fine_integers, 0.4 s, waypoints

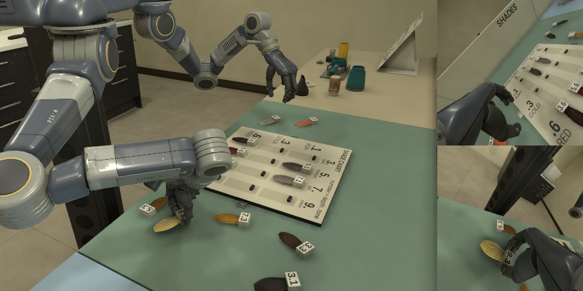R 264 -254 27, 0 0 -100, -66 76 0, 27, tips 15 25 125, 24 67 125, 7 67 126, -10 40 60, -20 39 54. L 471 200 153, 1 0 -100, -78 63 0, 46, tips 15 -16 124, 24 -77 125, 6 -77 126, -10 -41 66, -22 -39 59. Base. Camera 445 -825 524, -14 87 -48, 99 16 -2
26359,-25423,2739,-10984,29398,-42,2669,1543,2541,12454,2357,6732,12503,660,6687,12571,-952,4030,6024,-2047,3895,5444,47138,20015,15349,-13474,28314,-8,4596,1507,-1634,12424,2364,-7736,12549,648,-7723,12570,-986,-4052,6584,-2169,-3948,5926,0,0,0

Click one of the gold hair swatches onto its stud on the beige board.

29687,-20848,6739,-6694,30678,-56,1193,1716,4588,11872,2271,5881,12259,602,5536,12170,-952,4130,5724,-2047,3995,5244,47117,20020,15393,-13474,28315,-10,4664,1515,-1626,12424,2331,-7783,12513,655,-7791,12567,-988,-4052,6589,-2074,-3956,5894,2,31,0
